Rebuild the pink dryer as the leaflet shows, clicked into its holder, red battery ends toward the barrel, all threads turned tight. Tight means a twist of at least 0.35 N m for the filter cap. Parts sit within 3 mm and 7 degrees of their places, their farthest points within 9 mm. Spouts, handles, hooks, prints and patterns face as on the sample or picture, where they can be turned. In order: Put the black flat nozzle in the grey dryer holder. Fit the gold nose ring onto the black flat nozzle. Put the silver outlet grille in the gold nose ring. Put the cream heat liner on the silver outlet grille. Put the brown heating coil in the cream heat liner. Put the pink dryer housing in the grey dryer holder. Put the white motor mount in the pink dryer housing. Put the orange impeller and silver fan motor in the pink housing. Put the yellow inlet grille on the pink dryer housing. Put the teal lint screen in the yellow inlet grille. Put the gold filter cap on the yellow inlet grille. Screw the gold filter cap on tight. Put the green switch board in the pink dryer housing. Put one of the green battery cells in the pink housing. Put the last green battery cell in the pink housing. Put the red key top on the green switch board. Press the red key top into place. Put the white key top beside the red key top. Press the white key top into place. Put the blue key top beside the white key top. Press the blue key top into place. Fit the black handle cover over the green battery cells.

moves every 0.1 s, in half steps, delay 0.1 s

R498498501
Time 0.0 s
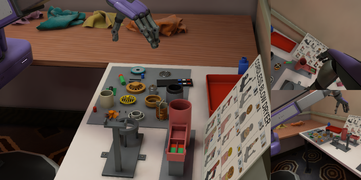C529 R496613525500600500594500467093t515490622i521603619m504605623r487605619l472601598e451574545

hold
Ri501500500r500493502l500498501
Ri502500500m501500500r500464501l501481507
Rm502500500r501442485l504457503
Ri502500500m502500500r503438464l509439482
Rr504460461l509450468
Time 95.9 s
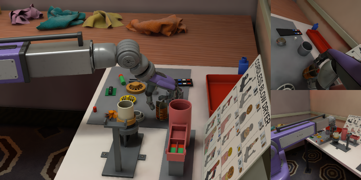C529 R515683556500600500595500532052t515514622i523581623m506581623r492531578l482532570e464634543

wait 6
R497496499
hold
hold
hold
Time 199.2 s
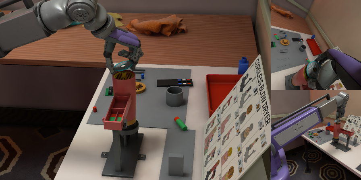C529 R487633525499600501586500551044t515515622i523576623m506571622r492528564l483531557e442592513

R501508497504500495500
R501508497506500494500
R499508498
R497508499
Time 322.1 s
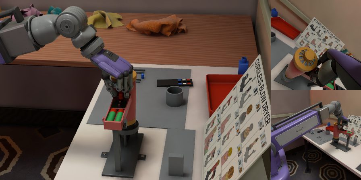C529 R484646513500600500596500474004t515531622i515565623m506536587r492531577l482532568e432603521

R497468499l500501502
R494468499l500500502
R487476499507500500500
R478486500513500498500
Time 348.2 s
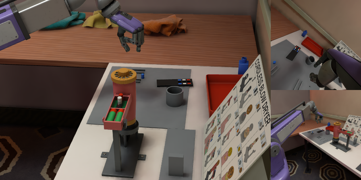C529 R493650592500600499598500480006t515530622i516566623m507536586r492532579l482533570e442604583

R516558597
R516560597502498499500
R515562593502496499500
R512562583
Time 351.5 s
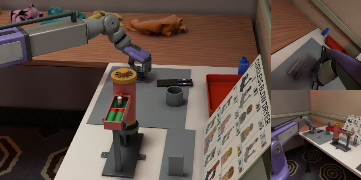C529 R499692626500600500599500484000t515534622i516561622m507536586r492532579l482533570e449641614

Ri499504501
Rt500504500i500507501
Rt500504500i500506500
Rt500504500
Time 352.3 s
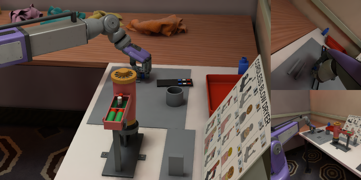C529 R499692626500600500599500484000t516540623i515571623m506537587r492532579l482533570e449641614

Rt499502499i500495499m500499500r500500499l501500500
Rt499504499i500494499
Rt500501499i500501500l500500501
Rt500507497i500496500m500499498r500499498l500500499
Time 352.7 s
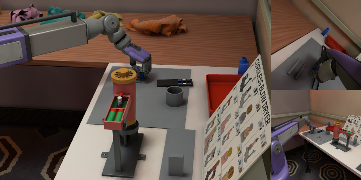C529 R499692626500600500599500484000t515540623i515565622m506537587r492532578l482532570e449641614

Rt501509496i501495499m500498496r500499496l501499496
Rt500507497i501494499m500498496
Rm500498496r500499496l502499496
Rm500498496r500499496l501499496
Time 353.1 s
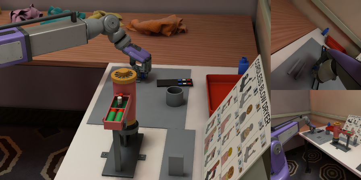C529 R499692626500600500599500484000t516541621i516564622m506536584r492530575l483531566e449641614

Rm500498496r500499496
Rm500498496r500499496l501500496
Rm500498496r500499496
hold
R499486498m501499496r500499496l500500498
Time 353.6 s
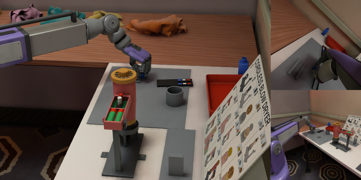C529 R499692626500600500599500484000t516541621i516564622m506534581r492529570l484531561e449641614

R499468498
R498448487m500499496r500500497
R495434470500502500500m500499496
R492424448
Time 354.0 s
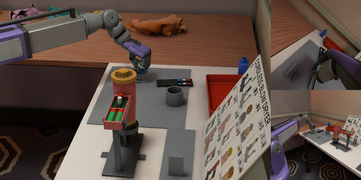C529 R498685625500600500599500484000t516541621i516564622m507534578r492528567l483531559e449636613

R488418431m500499496r500501498
R487418418500502500500
R487420411
R486424406500502500500
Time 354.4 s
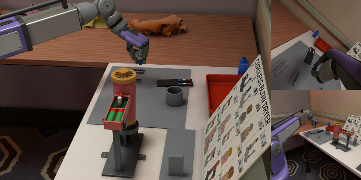C529 R496669611500600500598500482000t516541621i516564622m507533574r492529566l483531559e446623602

R484426403500502500500
R485428400
R485430400500502500500
R485434397
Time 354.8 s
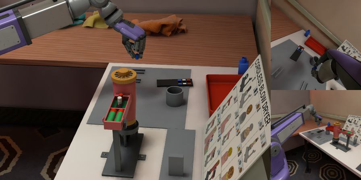C529 R493653590500600501598500481000t515541621i516564622m507533574r492529566l483531559e442609582

R484438396498504501500
R484440396
R485442393
R484444391500502500500
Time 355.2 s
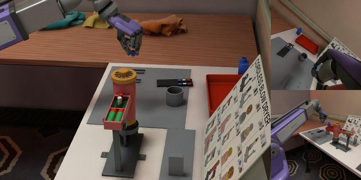C529 R491641569500600501598500480000t515541621i516564622m507533574r492529566l483531559e439599565

R483448389
R483450389499504498500t501505498m500499498r499500498
R483454387
R482460385498504501500
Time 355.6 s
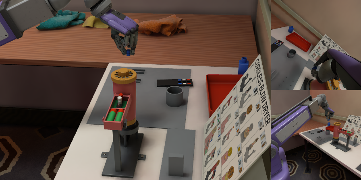C529 R488633550500600501598500478000t516541621i516564622m507533573r492529566l483531559e437593552

R483466382
R483476382
R482486381500502500500
R482508385
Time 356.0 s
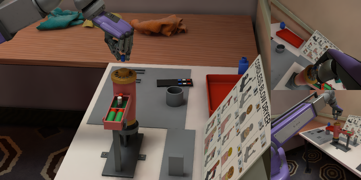C529 R485627527500600501597500477000t516541621i516564622m507532573r492529566l483531558e434587534

R485530393497504499500
R486552413
R490564444
R493562471
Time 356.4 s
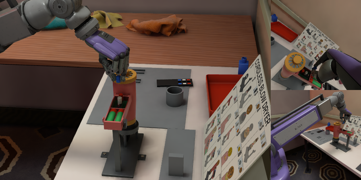C529 R482636507500600500597500475000t516541621i516564622m507532573r492529566l483531558e431595515

R496550486
R498532494
hold
hold
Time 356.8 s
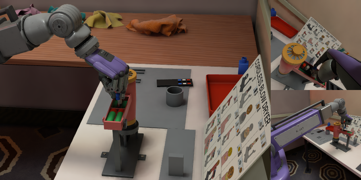C529 R482643505500600500597500475000t516541621i516564622m507532573r492529566l483531558e430601514

hold
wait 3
R497498499500502500500
hold
hold
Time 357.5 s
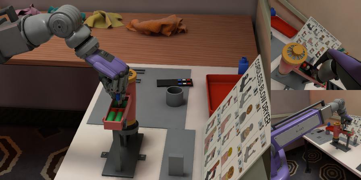C529 R482643505500600500597500474000t516541621i516564622m507532573r492529566l483531558e430601514

hold
R500502500
R498506501
R498508501
R497510499
R497510499
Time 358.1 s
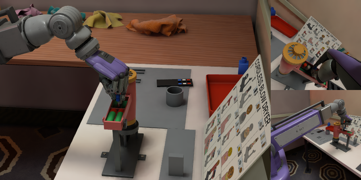C529 R482644505500600500597500474000t516541621i516564622m507532573r492529566l483531558e430602515

R497508499
R497504499
R499504498
R499504498
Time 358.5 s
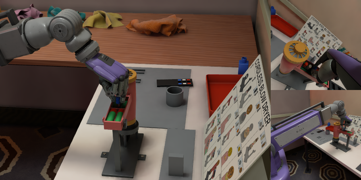C529 R481646505500600500597500474000t516541621i516564622m507532573r492529566l483531558e430604515

R499504498
hold
hold
hold
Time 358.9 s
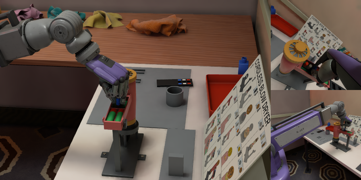C529 R482647505500600500597500474000t516542621i516564622m507532573r492529566l483531558e430604515

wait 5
Rt500503499i500496499r500500499
Rt500501500i500499500r500500499
Rt500499500i500501500r499500500l499500500
Rr499500500l499500500
Rt500499500i500501500r500500499l501500500
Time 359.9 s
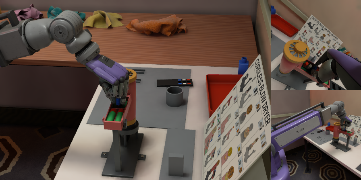C529 R481647505500600500597500474000t516541621i516566623m507532572r492529566l482531558e430604515

Rr501500500l501500500
R497494499
R497482499
R497470499
R497466499
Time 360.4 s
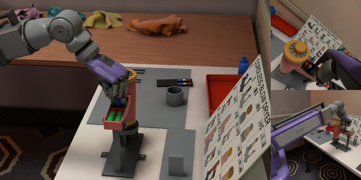C529 R481646505500600500597500474000t516540621i516566623m507532572r492529566l482531558e430603515

R494468499t500499500m500500502r499500501l500500502
R486478500t500494500i500501500m500500506r499501504l500500505
R479488502t500491500m500503510r499501506l500500504
R479496502r500501506l500501508
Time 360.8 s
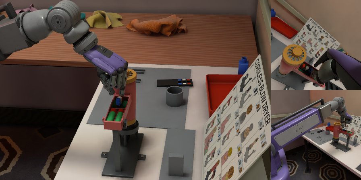C529 R480640505500600500597500474000t516537621i516567623m507532576r492530569l482531561e428598515

R486498500m500502505r500502505l500501505
R490500499i500499500m500502505r500501503l500501505
Ri500498500m500501505r500501503
Rl500501502
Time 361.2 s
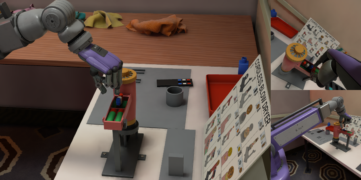C529 R477640506500600500597500474005t516531621i516567623m507535583r492531575l482531566e427599515

Ri500498500r500500502l500501502
Rr500500502l500501503
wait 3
R499506498
R499512498
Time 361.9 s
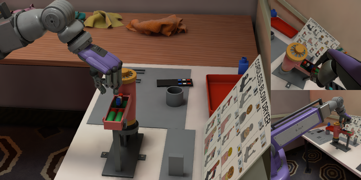C529 R477640506500600500597500474004t515531621i516565623m507536587r492531578l482532570e427599515

R499512498
R499510498
R499510498
R497512499
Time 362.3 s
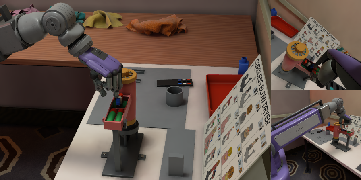C529 R477642506500600500597500474004t515531621i516565623m507536587r492531578l482532570e427601515

R497514499
R498516501
R500516500
R499514498501500502500
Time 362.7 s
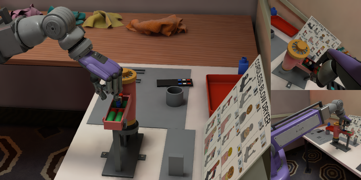C529 R477644506501600499597499474004t515531621i516564623m507536587r492531578l482532570e426603515

Ri500501500
hold
R499504498
R499496498
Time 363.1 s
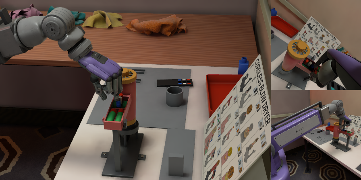C529 R477644506501600500597499474004t515531621i516564623m507536587r492531578l482532570e426603515

R499494498
R497498499
R497502499
R499506498
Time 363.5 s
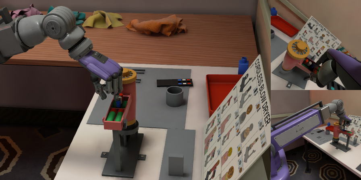C529 R477644506500600500597500474004t515531621i515565623m507536587r492531578l482532570e426602515

R499510498
R497514499
R497518499
R497520499
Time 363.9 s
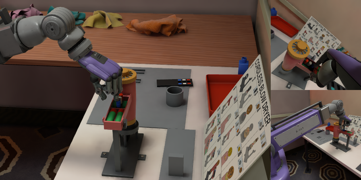C529 R477644506501600500597499474004t515531621i515565623m507536587r492531578l482532570e426603515

R499522498
hold
hold
R499506498
R500490500i500499500
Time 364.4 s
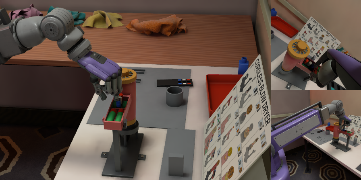C529 R477644506502600500597498474004t515531621i515565623m507536587r492531578l482532570e426603515

R502476499i500499500
R499466498t500500501
R499476498
hold
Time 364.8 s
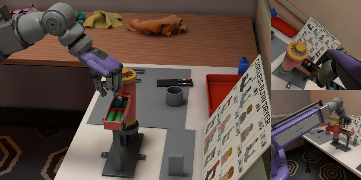C529 R477640506500600500597500474004t515531622i515564623m507536587r492531578l482532570e427599515

hold
R497498499
hold
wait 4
R499484498
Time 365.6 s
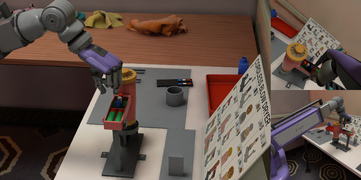C529 R477640506500600500597500474004t515531622i515564623m507536587r492531578l482532570e427598515

R499468498
R499456498
R497452499
R497452499
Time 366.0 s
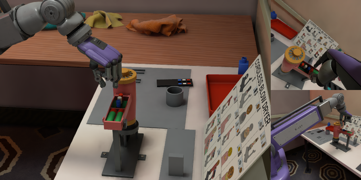C529 R477632506500600500597500474004t515531622i515564623m507536587r492531578l482532570e427592515

R499462498
R499476498
hold
hold
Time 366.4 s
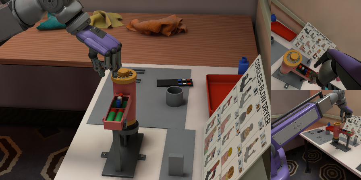C529 R477627506500600500597500474004t515531622i515564623m507536587r492531578l482532570e428588515

hold
Rt500498500i500502500
Rt499490502i499512501
Rt499476502i499526499
Rt500468501i500533497
Rt501470498i501528495
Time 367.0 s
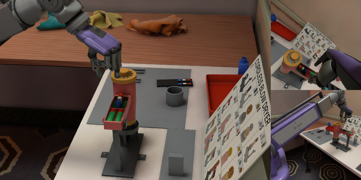C529 R477627506500600500597500474019t515522624i515576623m507536587r492531578l482532570e428588515

Rt500479497
Rt500489498
hold
hold
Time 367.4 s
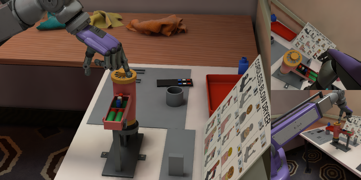C529 R477627506500600500597500474063t515491622i516603619m507536587r492531578l482532570e428588515

B501504500
B506515500
B511530500
B515542500
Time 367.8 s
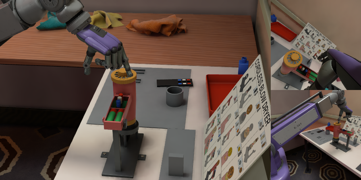C529 R479627507500600500597500474065t515490622i516603619m507536587r492531578l482532570e429588517

B517547500
B517544499
B514536499
B509523500
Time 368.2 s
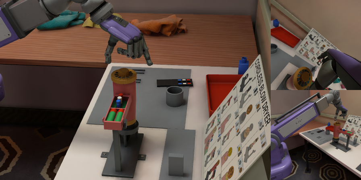C529 R492627524500600500597500474065t515490622i516603619m507536587r492531578l482532570e442588533

hold
hold
R501506509500506500500t500501500i500499500 B500500500
R509516528500512500500t500505500i500496501
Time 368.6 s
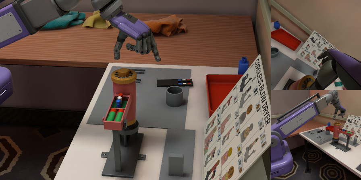C529 R496627527500600500596500474065t515490622i516603619m507536587r492531578l482532570e447588538

R515528545500518500500t500508500i500493502
R517534551500524500500t500510500i500491503
R523544564500530500500t500510499i499491502
R526550576500534500500t500510495i499490496
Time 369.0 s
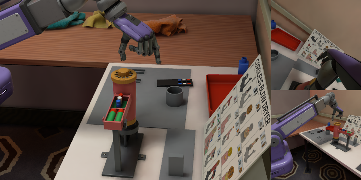C529 R500633537499600500592501460052t515499622i516595621m507536587r492531578l482532570e451594550

R529556584501538502500t500511489i500489490
R530556586501538502500t500510487i500494492
R530556586502538499500t500506492i500496493
R530558586502538499500t500502495i501496493
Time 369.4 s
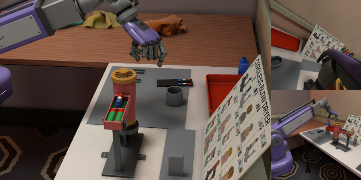C529 R505643552498600500581502441034t515511613i515584614m507536587r492531578l482532570e457600564

R529558584503540501500t500502499i500497500
R530556586501540502500t500509497i501491499m500499497r500499497l501499498
R530556586501540502500t500501500i500499500m500501500r500500499l501500500
R530556586502538499500t500505499i501494497m500500498r500499498l501500499
